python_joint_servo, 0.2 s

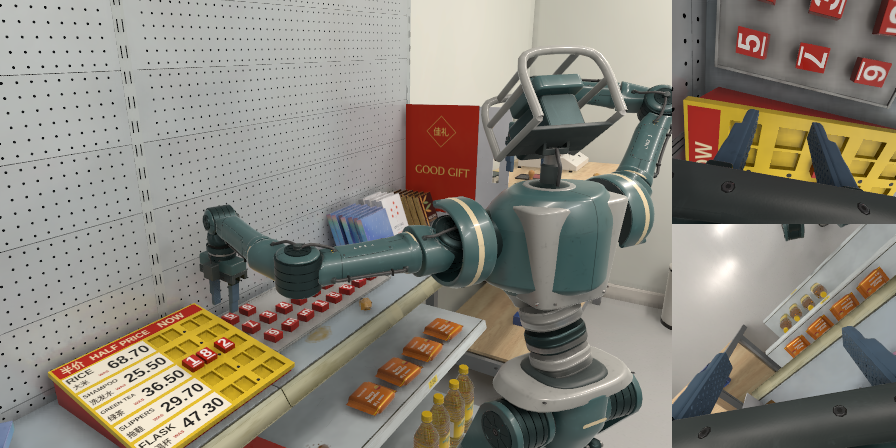R joints -17 136 49 106 139 -96 46, 347 -231 1262, 0 0 -100, 0 100 0, 110. L joints 127 92 -120 79 -94 92 -72, 362 633 1022, 6 4 -100, -86 -51 -7, 50. Torso joints 426. Base. Camera -777 798 1561, 89 -35 -30, -38 -92 -4
right.servo_j([-0.294, 2.375, 0.855, 1.844, 2.422, -1.684, 0.798])
right.gripper.move(0.110)
left.servo_j([2.212, 1.600, -2.096, 1.375, -1.635, 1.611, -1.256])
left.gripper.move(0.050)
torso.move(0.426)
base.move(0.000, 0.000, 0.000)

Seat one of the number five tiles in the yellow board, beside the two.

right.servo_j([-0.293, 2.375, 0.855, 1.843, 2.422, -1.684, 0.798])
left.servo_j([2.068, 1.395, -2.165, 1.191, -1.457, 1.469, -1.265])
